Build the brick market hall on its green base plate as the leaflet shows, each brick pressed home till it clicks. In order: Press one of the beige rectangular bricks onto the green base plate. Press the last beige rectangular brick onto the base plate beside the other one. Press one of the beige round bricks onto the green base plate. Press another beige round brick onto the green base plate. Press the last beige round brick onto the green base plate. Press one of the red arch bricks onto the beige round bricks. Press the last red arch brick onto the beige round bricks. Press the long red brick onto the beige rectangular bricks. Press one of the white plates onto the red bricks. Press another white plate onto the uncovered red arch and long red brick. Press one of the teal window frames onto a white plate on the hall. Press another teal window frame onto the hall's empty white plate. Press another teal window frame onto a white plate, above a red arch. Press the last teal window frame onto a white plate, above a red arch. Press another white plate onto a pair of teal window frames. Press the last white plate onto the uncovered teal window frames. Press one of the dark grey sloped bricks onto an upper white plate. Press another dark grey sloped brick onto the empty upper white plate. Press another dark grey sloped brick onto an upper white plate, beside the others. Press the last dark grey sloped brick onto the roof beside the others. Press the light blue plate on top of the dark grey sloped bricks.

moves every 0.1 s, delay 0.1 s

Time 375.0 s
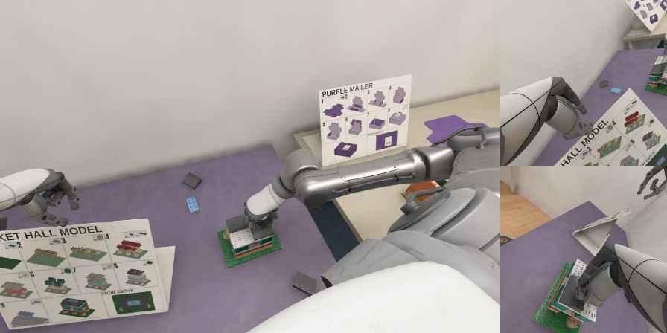C548 R508659334500600501405500470000t517538632i518557633m507547579r489544570e613583331 L405608315500600500487501401010t515468635i516431635m507453580r489457572e351540221

Rt499498501i499504501m500500499r500499500
Rt500501500i500501500m500500499r500499500
Rt499497502i499507502m500500501r500500501
hold
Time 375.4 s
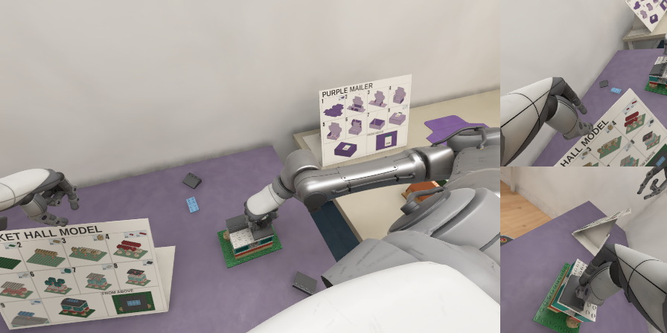C548 R508659334500600501405500470002t516536634i517562635m507547579r489543571e613583331 L405608315500600500487501401010t515468635i516431635m507453580r489457572e351540221

hold
R500500499
R500503499
R500506499t500500499
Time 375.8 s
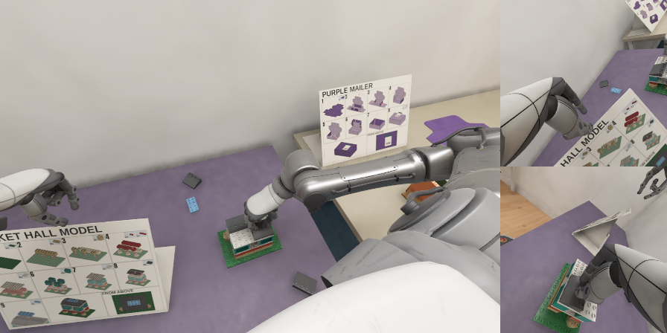C548 R508660334500600501405500470005t516535635i517565636m507547580r489543571e613583331 L405608315500600500487501401010t515468635i516431635m507453580r489457572e351540221

R500508499
R500509499
R501513499
R501515499
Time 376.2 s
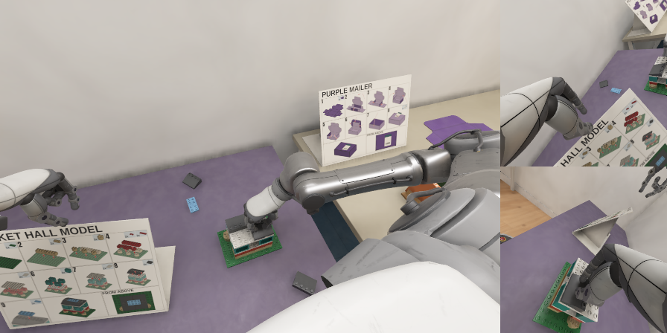C548 R507662334500600501405500470005t516535634i517564635m507547580r489543571e613584331 L405608315500600501487501401010t515468635i516431635m507453580r489457572e351540222

R502516500499500500500i500501500
Rt500505499i500497499m500500499r500500499
R502515501t501509498i501493498m500500496r500500497
Rt501514496i502488496
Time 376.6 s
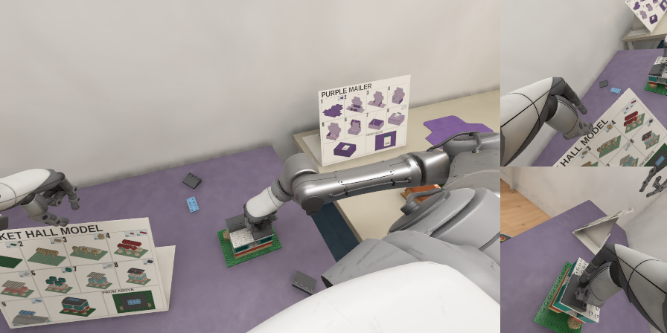C548 R507663335500600502405501470004t516535633i517563634m507547580r489543571e612585332 L405608316500600501487501401010t515468635i516431635m507453580r489457572e351540223

Rt501515496i502488496r500500497
R499513500t500512497i501493497m500500497r500500497
Rt500507499m500500497r500500497
Rt500505500i501496499m500500497r500500497
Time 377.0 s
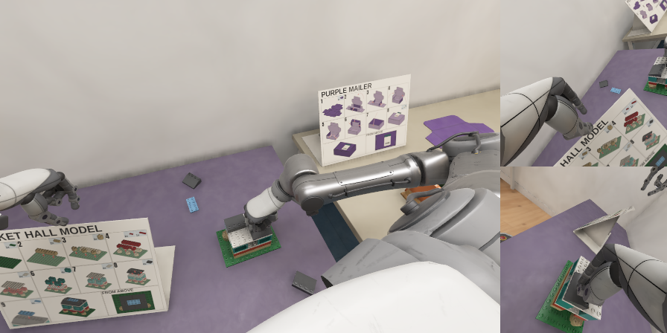C548 R507663334501600502405501470000t518543631i519555632m507547575r489543567e612586331 L404608316500600501487501401010t515468635i516431635m507453580r489457572e350540223

Rt499504500i500498499m500500497r500501497
Rt499503500m500500497r500501497
R500510500t499502500i500500499m500500498r500500499
R500509500t499497502i499505502m500500502r500499503
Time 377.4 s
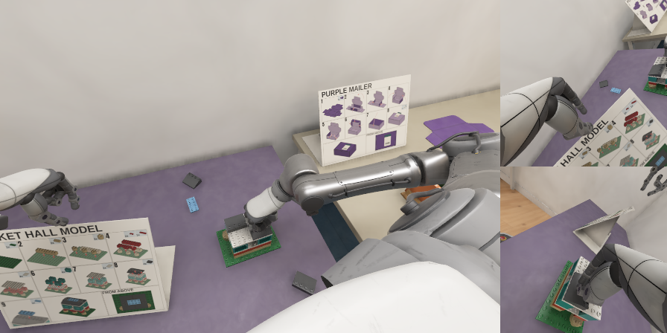C548 R507663334500600501405501470000t518543631i518555632m507548572r489544563e612585332 L405608316500600501487501401010t515468635i516431635m507453580r489457572e350540223

R499505500t498491503i498511503m500498505r500499506
R499500500t498489503i498513503m500498505r500499506
R498495502500501501500t498488503i498514503m500498505r500500505
R496489505500502501500t498488503i498513503m500500502
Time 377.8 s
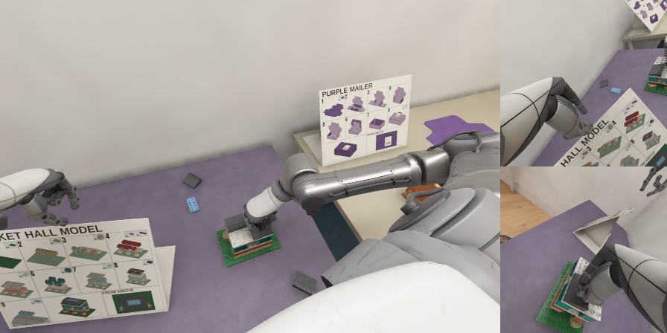C548 R508662334500600501405501470001t517537633i517563634m507546576r489543569e613585331 L405608316500600500487501401010t515468635i516431635m507453580r489457572e351540222

R489489510500504500500t498492501i498511501m500500502
R481494517500507500500t499494500i500506500m500501502
R472501526500510500500t499494499i500506499
R466507534500512500500t499492500i501507500
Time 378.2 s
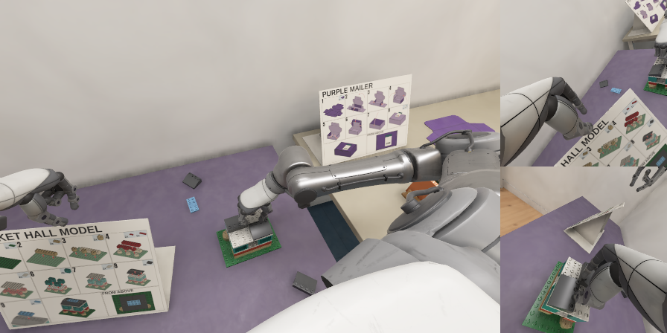C548 R501660340500600500402500478018t515527634i516576636m507546579r489543571e610586333 L405608315500600501487501401010t515468635i516431635m507453580r489457572e351540221

R463511537500514500500t498491500i500509500m500501501
R461511537501514500500t498490500i500510500
R461511537501514500500t498489500i500511500
R462510537501515501500t498489500i500511500
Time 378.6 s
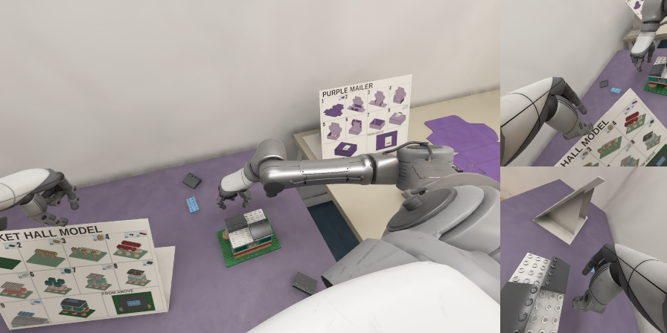C548 R485664356501600500400501497034t513516634i516586636m507547581r489543571e596599337 L405608315500600500487500401010t515468635i516431635m507453580r489457572e351540221

R462510537502515501500t499491500i500509500
R462511538502514500500
R462512538501514500500
R462511538501515500500
